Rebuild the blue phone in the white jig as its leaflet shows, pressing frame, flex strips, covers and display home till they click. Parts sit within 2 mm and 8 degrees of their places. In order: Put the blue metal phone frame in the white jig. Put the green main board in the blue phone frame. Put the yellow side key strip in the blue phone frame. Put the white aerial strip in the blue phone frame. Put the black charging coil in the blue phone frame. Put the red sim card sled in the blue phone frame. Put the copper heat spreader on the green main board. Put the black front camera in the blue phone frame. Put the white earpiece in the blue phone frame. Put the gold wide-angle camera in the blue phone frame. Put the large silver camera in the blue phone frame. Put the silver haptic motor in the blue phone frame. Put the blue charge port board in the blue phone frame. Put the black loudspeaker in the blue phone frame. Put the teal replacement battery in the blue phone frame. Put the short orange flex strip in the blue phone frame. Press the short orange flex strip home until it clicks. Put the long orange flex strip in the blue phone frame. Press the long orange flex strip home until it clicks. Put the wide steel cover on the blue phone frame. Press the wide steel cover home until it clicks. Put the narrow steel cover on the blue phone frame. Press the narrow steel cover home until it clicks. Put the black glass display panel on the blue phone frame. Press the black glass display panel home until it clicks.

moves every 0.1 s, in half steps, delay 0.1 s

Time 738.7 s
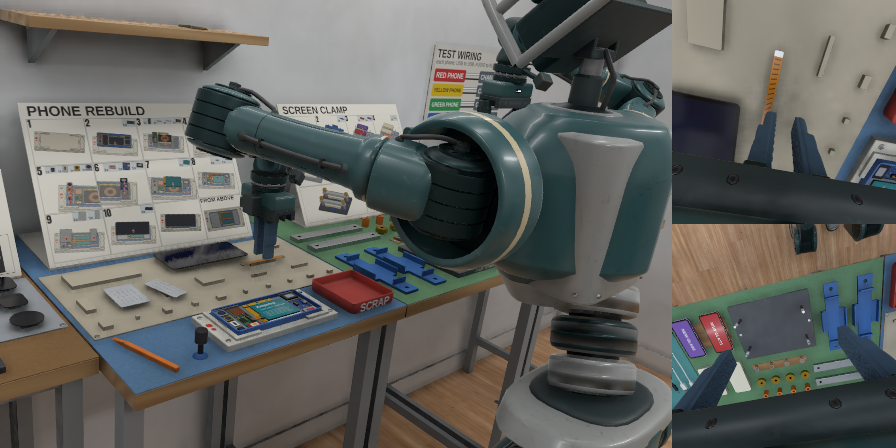C518 R587553550500600500425500433110e657524561 L478610525500600498566498425018e469538454

L497518520
hold
hold
hold
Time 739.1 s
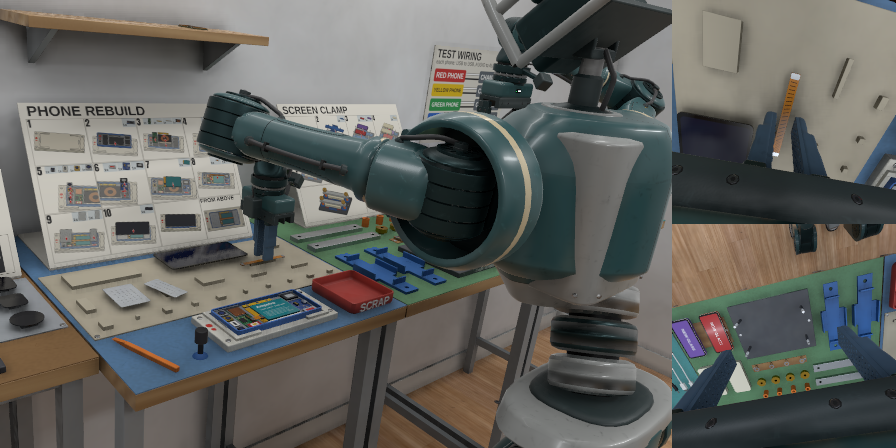C518 R587553549500600500426500433110e657524561 L478613528500600499566499425018e470539456

hold
L500508500
L500514500
L500512500
hold
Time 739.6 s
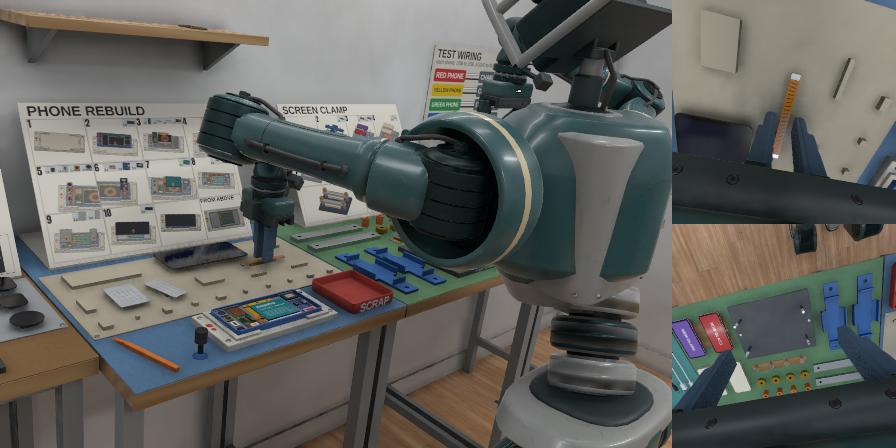C518 R587553549500600500425500433110e657524561 L478614528500600499566499425018e470540457

hold
L500500500500500500490
hold
hold
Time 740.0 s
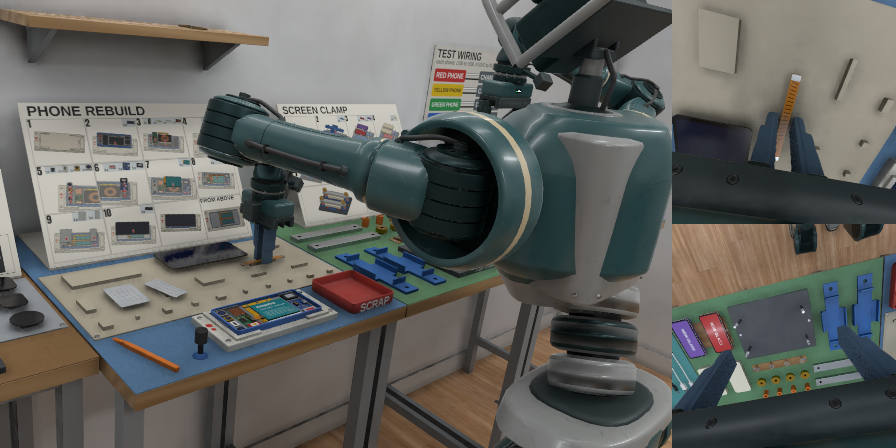C518 R587553550500600500425500433110e657524561 L478615528500600499566499425009e470540457

hold
hold
L500490500500500500497
L500480496
L501474482
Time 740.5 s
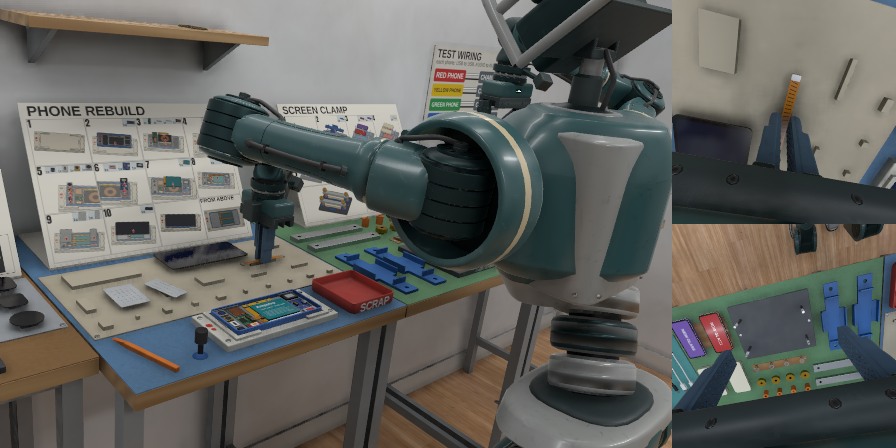C518 R587553550500600500425500433110e657524561 L478613528500600499566499425008e470539456

L507474460
L511482431
L515494405
L516500393e470482410
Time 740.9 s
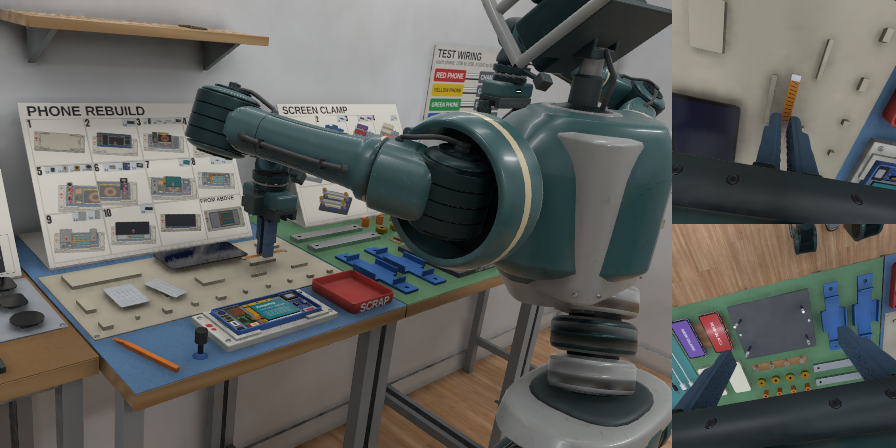C518 R587553550500600500425500433110e657524561 L479609517499600499566500425008e465536444

L518500389e477484408
L520500389e483490408
L520500389
L518500391
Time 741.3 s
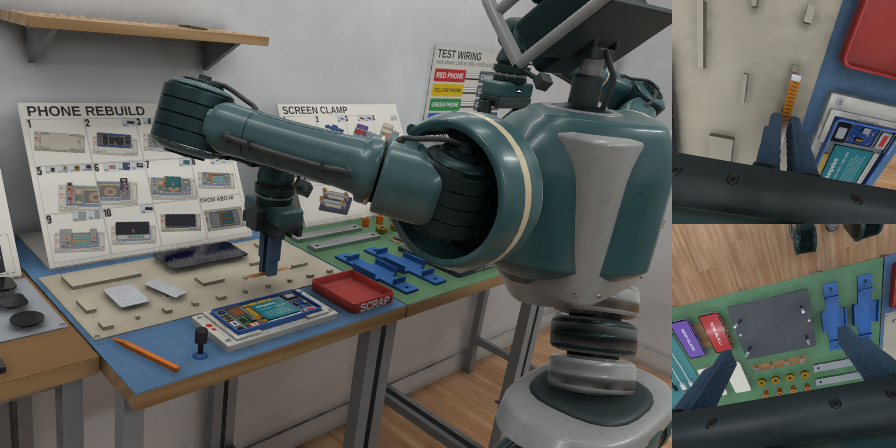C518 R587553550500600500425500433110e657524561 L483609494499600499566500425008e460533424

L518502395
L514508415
L510512439
L504512468
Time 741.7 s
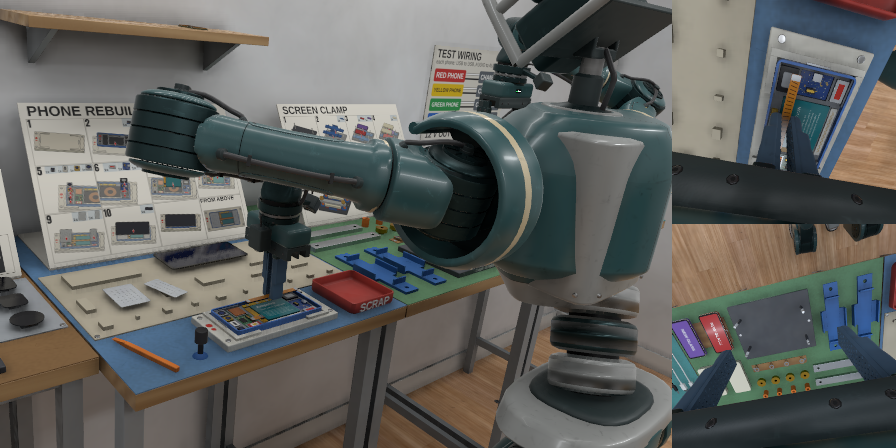C518 R587553549500600500425500433110e657524561 L486610475499600499566500425008e461535406

L501510490
hold
L500504500498500500500
hold
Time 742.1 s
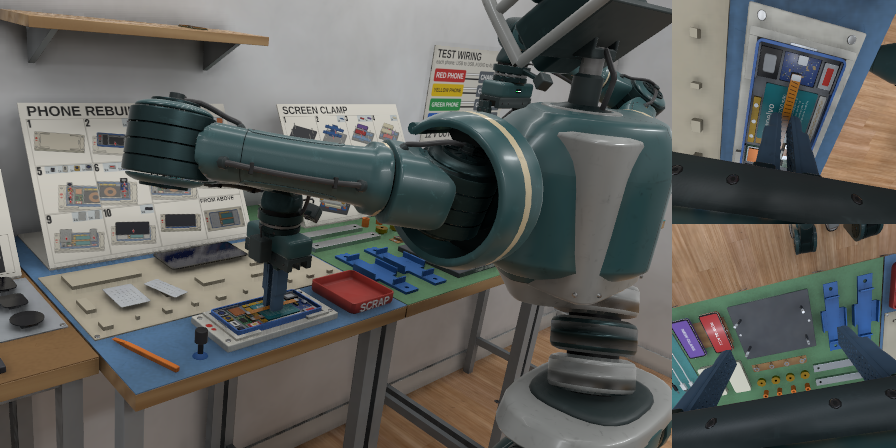C518 R587553550500600500425500433110e657524561 L487612472499600499566500425008e461536406

hold
hold
L500500500500500500504
hold
hold
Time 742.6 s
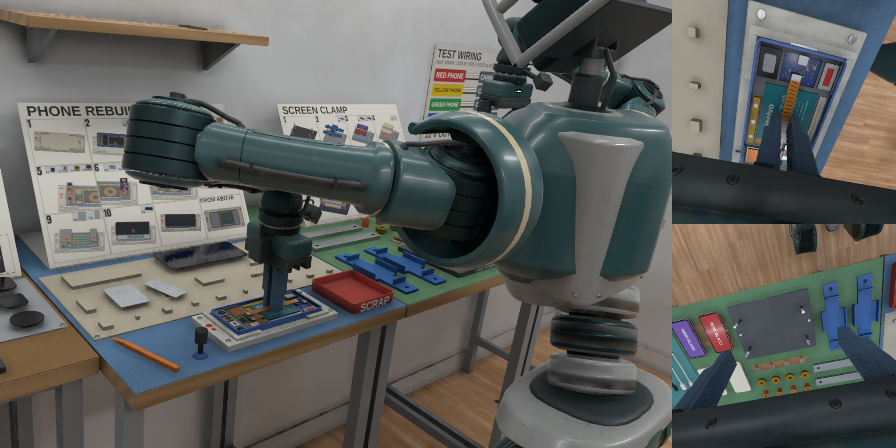C518 R587553549500600500425500433110e657524561 L487612472499600498566499425012e461536406

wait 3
L500494500
L500488500500504500540
L500490500500516500540
L500496502500532500540
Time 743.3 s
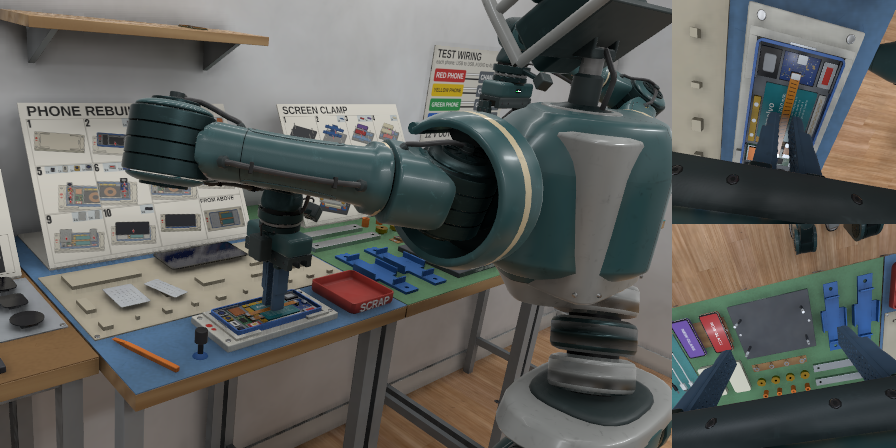C518 R587553549500600500425500433110e657524561 L487610472499600498564499424020e461536405

L498500502500556500540e500494502
L498502500500576500540
L500500500500586500540
L500500500500590498535
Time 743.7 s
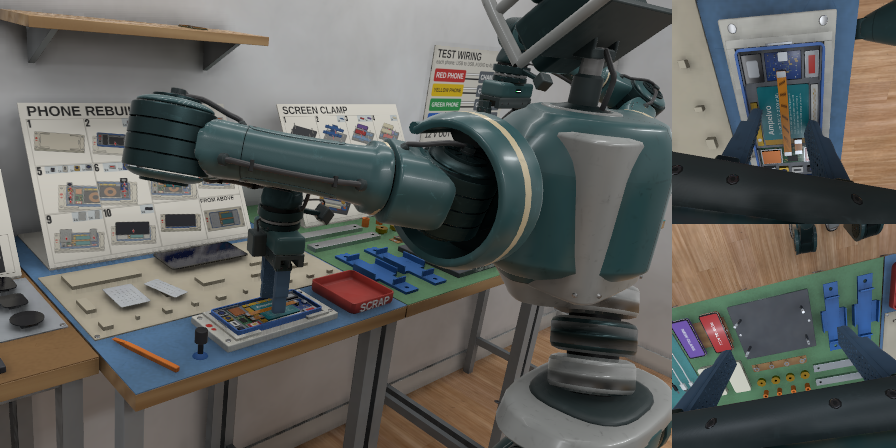C518 R587553550500600500425500433110e657524561 L486610472499600498525499403056e461535406

L500502502500588498500e500494502
L500502502500588500500
L500500502502588500500
L500500500500586500500
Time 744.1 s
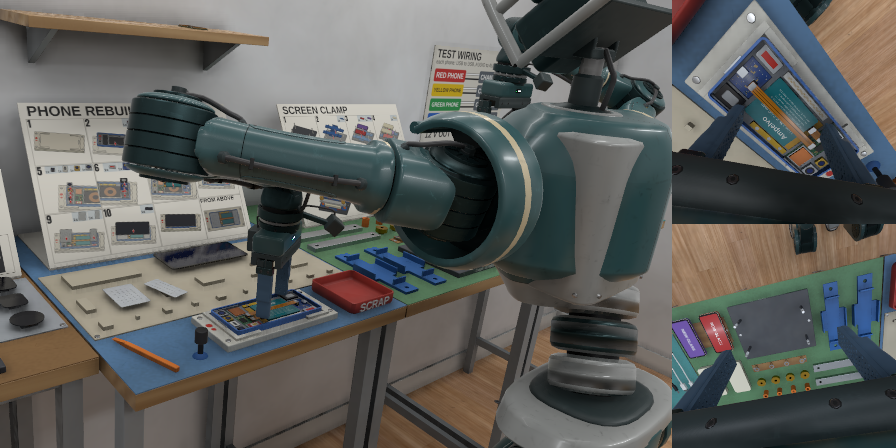C518 R587553550500600500425500433110e657524561 L486611473499600498462498408086e461535406

L498500500500568500500
L500502500500546500500
L500506500500524500500
L500512500e500496506
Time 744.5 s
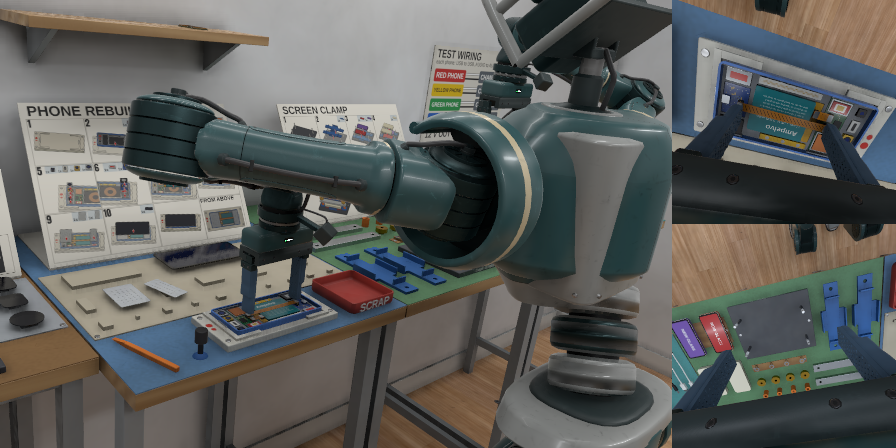C518 R587553550500600500425500433110e657524561 L486611473499600499426498433086e461535406

L500518500
L500522500
hold
L498522500
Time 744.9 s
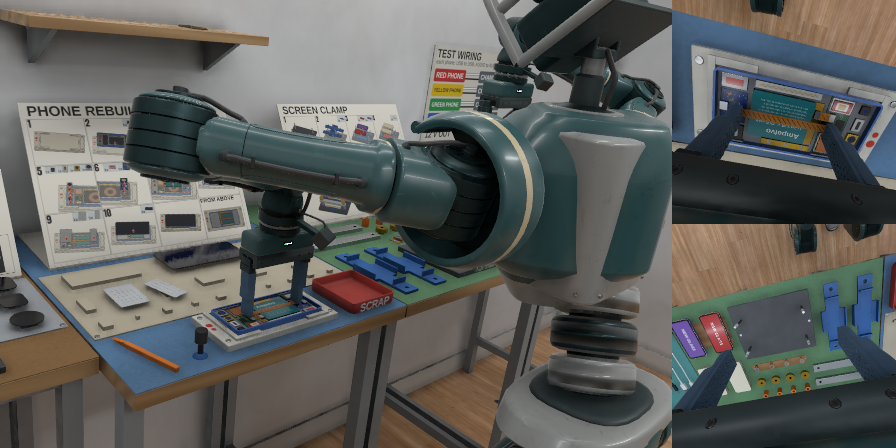C518 R588553549500600500426500433110e657524561 L486612472498600499425498434086e461535406

hold
hold
hold
hold
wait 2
